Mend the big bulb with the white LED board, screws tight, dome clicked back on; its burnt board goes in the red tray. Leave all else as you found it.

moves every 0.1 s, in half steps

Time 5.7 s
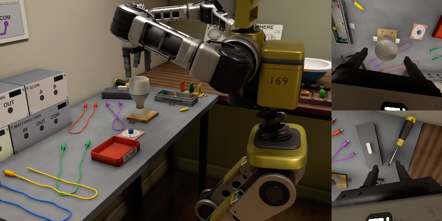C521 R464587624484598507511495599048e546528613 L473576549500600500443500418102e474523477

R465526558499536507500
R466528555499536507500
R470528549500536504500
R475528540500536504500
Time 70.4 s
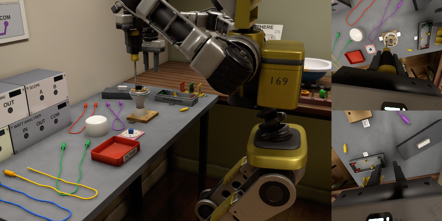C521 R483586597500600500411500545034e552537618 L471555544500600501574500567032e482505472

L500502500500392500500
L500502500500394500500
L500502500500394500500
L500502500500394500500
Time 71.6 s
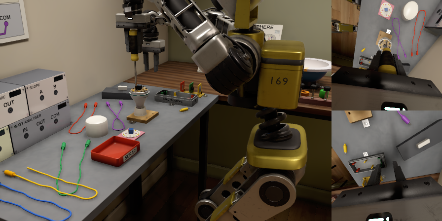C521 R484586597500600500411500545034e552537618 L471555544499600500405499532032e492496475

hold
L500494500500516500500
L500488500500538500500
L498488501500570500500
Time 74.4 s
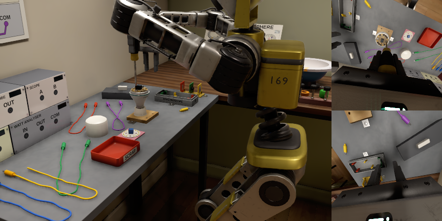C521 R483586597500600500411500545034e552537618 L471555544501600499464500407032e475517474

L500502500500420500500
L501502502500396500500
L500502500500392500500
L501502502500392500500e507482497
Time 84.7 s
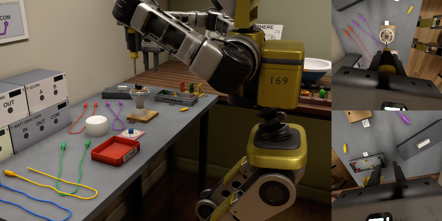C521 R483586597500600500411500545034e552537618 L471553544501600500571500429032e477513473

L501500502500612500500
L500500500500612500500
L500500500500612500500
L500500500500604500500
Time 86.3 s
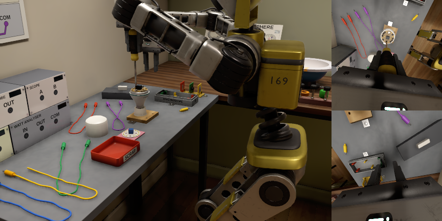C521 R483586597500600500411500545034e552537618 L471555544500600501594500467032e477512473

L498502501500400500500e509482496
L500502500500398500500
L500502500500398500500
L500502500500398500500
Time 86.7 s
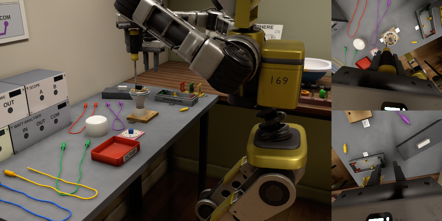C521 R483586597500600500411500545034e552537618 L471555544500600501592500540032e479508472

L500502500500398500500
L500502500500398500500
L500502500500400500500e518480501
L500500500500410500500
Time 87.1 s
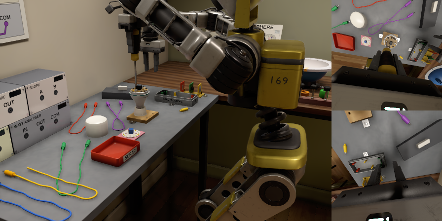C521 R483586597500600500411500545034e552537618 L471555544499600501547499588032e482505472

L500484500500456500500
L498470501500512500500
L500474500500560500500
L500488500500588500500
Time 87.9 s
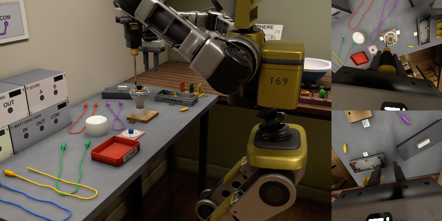C521 R483586597500600500411500545034e552537618 L471550544500600501591500541032e480507473

L500500500500558500500
L500500500500522500500
hold
hold
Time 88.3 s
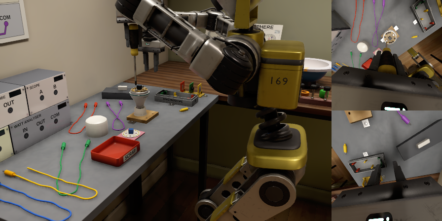C521 R483586597500600500411500545034e552537618 L471550544500600501599500516032e479509473

L500498500500540500500
L500498500500584500500e496506502
L502498499500600500500
L502498499500600500500
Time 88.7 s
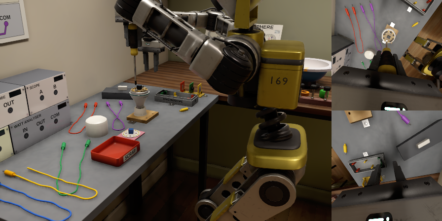C521 R483586597500600500411500545034e552537618 L471550544500600501595500467032e479510473

L500498500500600500500
L500498500500600500500
L502498499500600500500
L502498499500602500500
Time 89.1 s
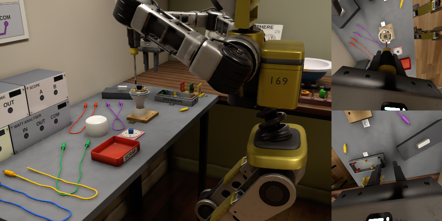C521 R483586597500600500411500545034e552537618 L471550544501600501555500417032e477513474

L500498500498602501500
L500498500498594501500
L500498500499558498500
L500498500500522500500
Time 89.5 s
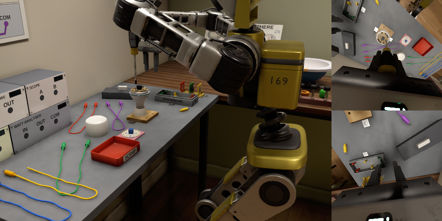C521 R483586597500600500411500545034e552537618 L471549544501600499486499401032e476515475

L500498500500504500500
hold
hold
hold
L500514500
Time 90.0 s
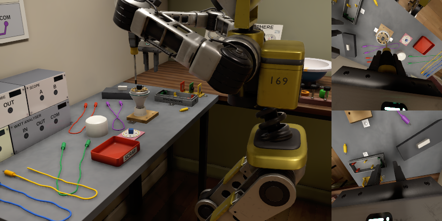C521 R483586597500600500411500545034e552537618 L471549544501600499485499401032e476515475

L503526501500502500500
L500528500500508500500
L500520500500504500500
L500510500500466500500e499494494
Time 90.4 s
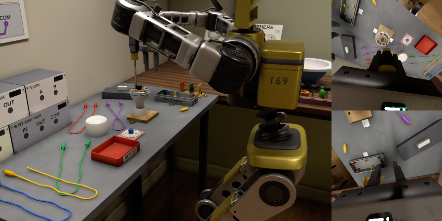C521 R483586597500600500411500545034e552537618 L471555544501600499482499402032e475518474

L500502500500424500500
L500502500500404500500
L500502500500400500500
L501502502500400500500
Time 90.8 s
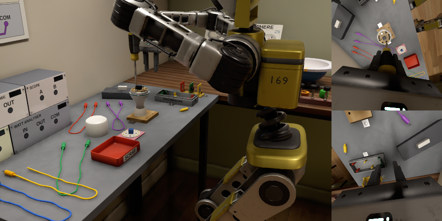C521 R483586597500600500411500545034e552537618 L471555544501600500544500410032e475515473

L501502502500400500500
L500502500500400500500
L498502501500400500500
L498502501500400500500e510482498
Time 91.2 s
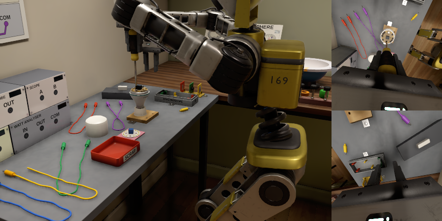C521 R484586597500600500411500545034e552537618 L471555544500600501593500464032e477513473

L498502501500400500500
L500502500500400500500
L500502500500400500500
L500502500500400500500
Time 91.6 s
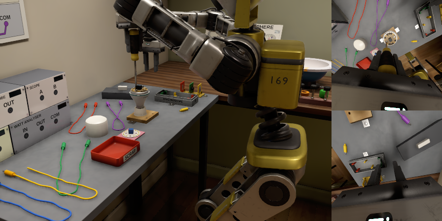C521 R483586597500600500411500545034e552537618 L471555544500600501593500537032e479509472

L500502500500400500500
L500502500500402500500
L500502500500402500500e516480501
L500502500500400500500
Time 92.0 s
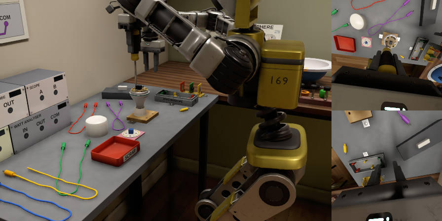C521 R483586597500600500411500545034e552537618 L471555544499600501543500590032e481505472

L500502500500406500500
L500502500500442500500
L500502500500478500500
hold
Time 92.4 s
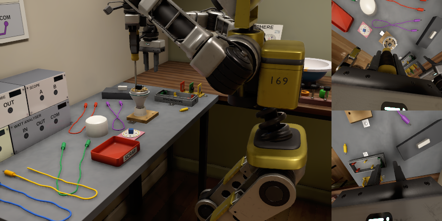C521 R483586597500600500411500545034e552537618 L471555544499600500499500600032e483503472

hold
L500500500500508500500
L500500500500512500500
L500496500500510500500
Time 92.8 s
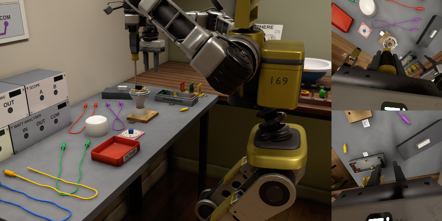C521 R483586597500600500411500545034e552537618 L471555544499600500503500600032e483503472

L500494500
L500490500
L498484501
L495470498
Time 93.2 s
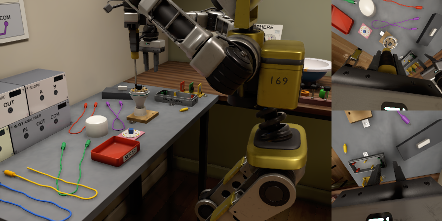C521 R483586597500600500411500545034e552537618 L471553544499600500505500600032e483503473

L489458494500498500500
L467454482500496500500
L444454469500494500500
L426456459
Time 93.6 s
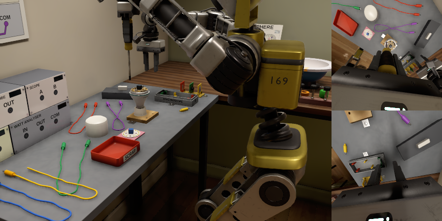C521 R483586597500600500411500545034e552537618 L464544540499600500502500600032e484502472

L423462458500496500500
L436472466
L453480475500498500500
L476488487
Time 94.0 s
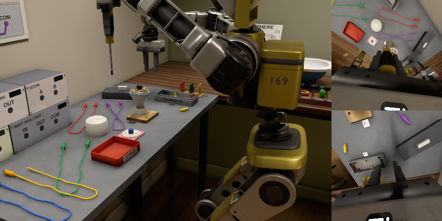C521 R483586597500600500411500545034e552537618 L450537533499600501500499600032e482503471

hold
hold
hold
hold
B500500501
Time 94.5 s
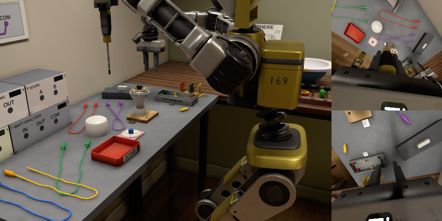C521 R483586597500600500411500545034e552537618 L449537532499600501500499600032e482503471

B502500511
B506500528
R497500497 L498500496 B510500545
L496502495 B511501555
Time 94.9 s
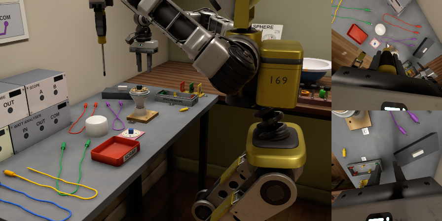C521 R476586593500600500409500540034e541537617 L446536526499600500494500600032e482503466

B511501555
B509500545
B506500528
hold
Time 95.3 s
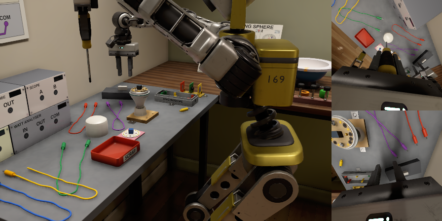C521 R457586578500600500403500526034e520537613 L437537508499600501479499598032e482503455

R503500503 L503498503
hold
hold
hold
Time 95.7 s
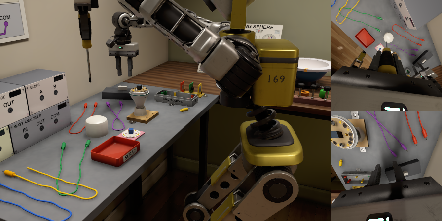C521 R457586579500600500403500526034e520537613 L437537508499600500479499598032e482503455

hold
L500498500
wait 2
R513494476500504500500
R526486451500508500500
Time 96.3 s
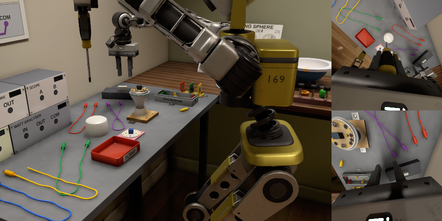C521 R457586578500600500404500526034e520537613 L437537508499600500479499598032e482503455

R538480430500510500500
R546478417500512500500
R549482411500514500500
R548488414500514500500
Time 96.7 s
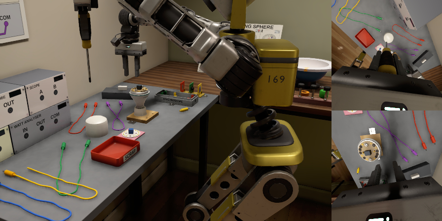C521 R467582560499600500406499535034e517535611 L437537508499600500479499598032e482503456

R539502431499516498500
R525512453499516498500e483490486
R513512476499510498500
R505504491500504500500
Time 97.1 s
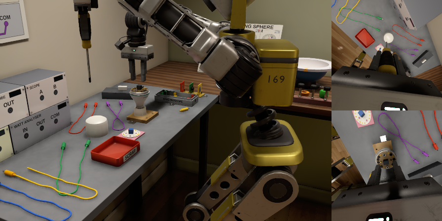C521 R473583549500600500410500545034e513533608 L437537508499600500479499598032e482503456

hold
hold
hold
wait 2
R500516500500500500496
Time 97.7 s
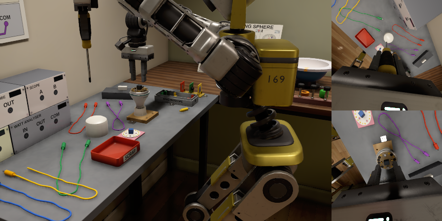C521 R473583548500600500411500545034e513533608 L437537508499600500479499598032e482503455

R501530502
R501532502
R500524500
R500514500498500501500
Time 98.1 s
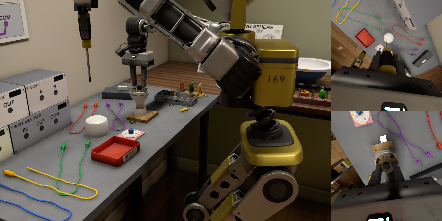C521 R473589549500600500411500545030e513535609 L437537508499600500479499598032e482503455

hold
hold
R502500499500500500470
hold
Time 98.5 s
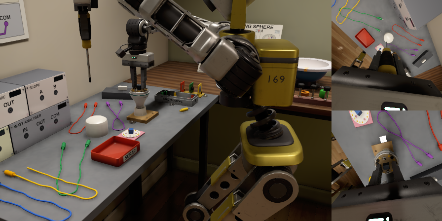C521 R473590549500600500411500545015e514536609 L437537508499600500479499598032e482503455

R500500500
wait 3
R500492500
R500484500
R500478500
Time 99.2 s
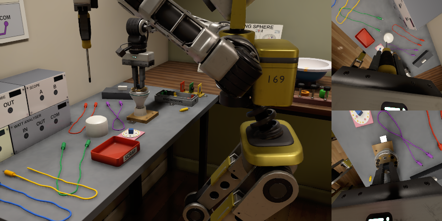C521 R474588549500600500411500545015e514535609 L437537508499600500479499598032e482503455

R499474498
R497466495
R498460486
R492468453
